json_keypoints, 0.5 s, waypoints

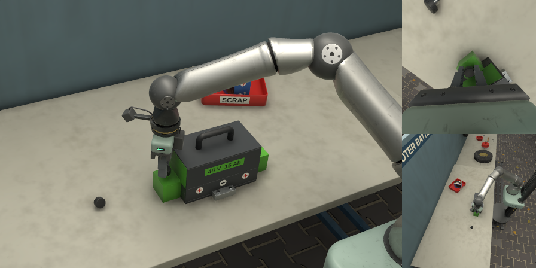R 472 449 924, 0 0 -100, 83 -55 0, 24. Camera -519 916 1918, 68 -39 -63, -45 -89 6
{"arm": {"points": [471.7, 448.9, 1044.0, 453.3, 461.6, 924.0, 490.2, 437.2, 924.0]}}

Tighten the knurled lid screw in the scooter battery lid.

{"arm": {"points": [472.3, 448.3, 1043.9, 460.4, 463.5, 923.9, 484.9, 433.9, 924.0]}}
